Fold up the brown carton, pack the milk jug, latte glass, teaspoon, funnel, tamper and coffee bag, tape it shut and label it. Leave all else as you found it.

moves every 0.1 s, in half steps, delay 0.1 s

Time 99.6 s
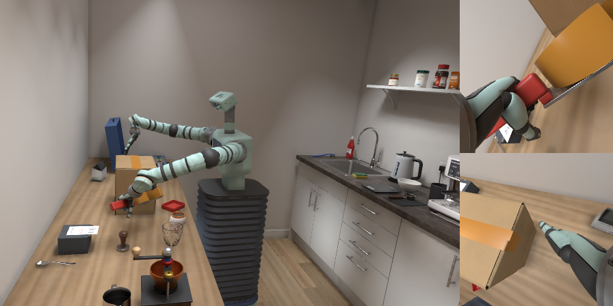C513 R372622738567560456428567481025t546587562i522620582m504629586e415598810 L399660593499600498595500468006t488492600i516473568m504474566e488589598

L505492507
hold
hold
R504496499501500502500 L505488507502502499500
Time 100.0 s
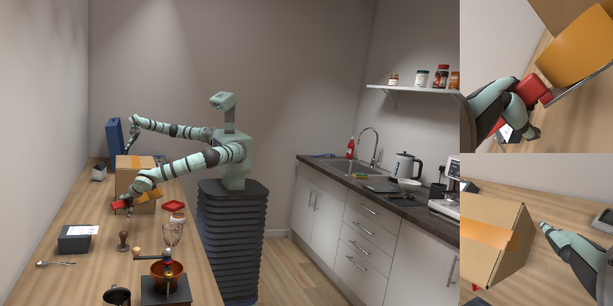C513 R372622738567560456428567481025t546587562i522620582m504629586e415598810 L400660594499600498595501468006t488492600i516473568m504474566e488589598

R514484488512494507500 L500462522497512507500
R523470477522490514500 L497436534491524516500
R530466472525488519500 L496424539491530518500
R533466470526486521500 L497422541491530518500
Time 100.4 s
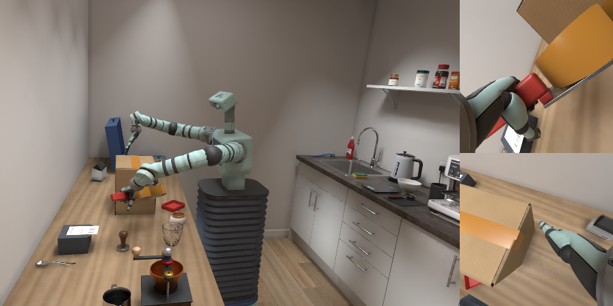C513 R376618734563571469423562485025t546587562i522620582m504629586e413592807 L398649599488599492588507454006t488492600i516473568m504474566e492585597

R530466470525486522500 L497422541491528518500
R530466470521486524500 L495424542491528518500e512478499
R533468467518486526500 L495426542489528520500
R537472465516486528500e492478467 L495424542489526520500
